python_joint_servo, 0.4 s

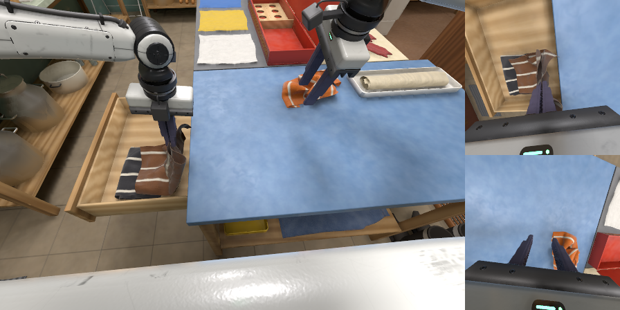R joints 103 49 -95 100 89 -82 -39, 533 -233 937, 25 4 -97, 97 -1 25, 51. L joints 105 23 -116 91 101 -77 64, 482 134 834, 0 14 -99, 0 -99 -14, 3. Torso joints 293. Base. Head -5 56. Camera 141 -6 1250, 56 -5 -83, -9 -100 0
right.servo_j([1.799, 0.858, -1.656, 1.746, 1.559, -1.437, -0.677])
right.gripper.move(0.051)
left.servo_j([1.840, 0.395, -2.025, 1.595, 1.760, -1.348, 1.113])
left.gripper.move(0.003)
torso.move(0.293)
base.move(0.000, 0.000, 0.000)
head.move(-0.087, 0.977)

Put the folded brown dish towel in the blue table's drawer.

left.servo_j([1.828, 0.441, -2.024, 1.614, 1.751, -1.321, 1.091])
left.gripper.move(0.000)
